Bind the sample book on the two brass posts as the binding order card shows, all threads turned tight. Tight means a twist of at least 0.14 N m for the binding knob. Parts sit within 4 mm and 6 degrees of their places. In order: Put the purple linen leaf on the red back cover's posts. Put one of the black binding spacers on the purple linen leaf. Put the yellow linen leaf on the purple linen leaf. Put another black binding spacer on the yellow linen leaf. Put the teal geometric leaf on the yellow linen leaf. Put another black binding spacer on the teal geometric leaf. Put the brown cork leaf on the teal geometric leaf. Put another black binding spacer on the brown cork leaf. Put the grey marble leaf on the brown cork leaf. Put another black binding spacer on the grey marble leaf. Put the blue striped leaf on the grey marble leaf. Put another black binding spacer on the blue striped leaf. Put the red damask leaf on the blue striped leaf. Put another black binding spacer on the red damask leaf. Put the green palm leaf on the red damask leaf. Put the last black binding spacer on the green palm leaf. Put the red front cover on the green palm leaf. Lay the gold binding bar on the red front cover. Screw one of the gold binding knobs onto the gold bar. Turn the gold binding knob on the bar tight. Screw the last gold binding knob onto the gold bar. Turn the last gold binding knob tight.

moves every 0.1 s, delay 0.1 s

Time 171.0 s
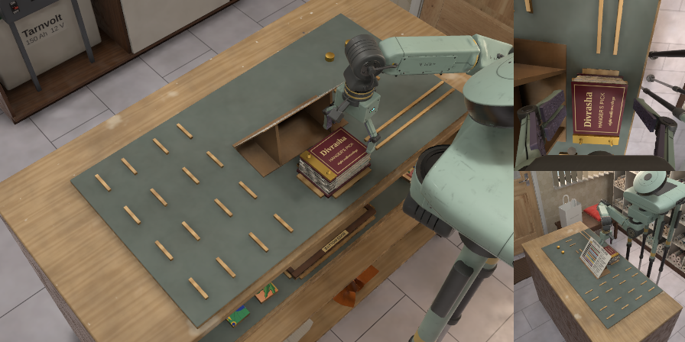C553 R556775485499600499572500431104e644733493

R543503540501489499460e536497463
R538503543500488499460e525500473
R532503547501488500463e514495480
R522504552501487500500e503499495
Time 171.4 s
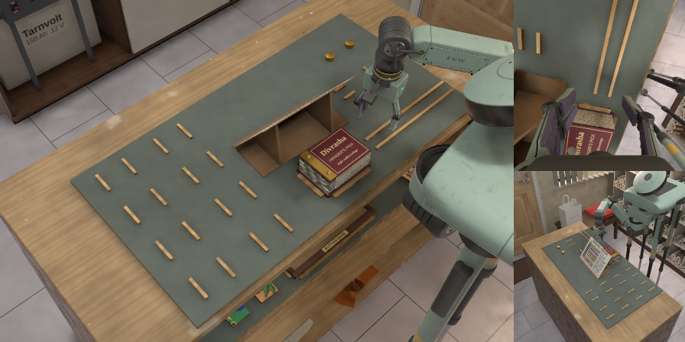C553 R573776501500600499582500442070e659733479

R512504555501486499500e493503510
R497505556501486499500e481507525
R485504556501487499500
R475503553501488500500
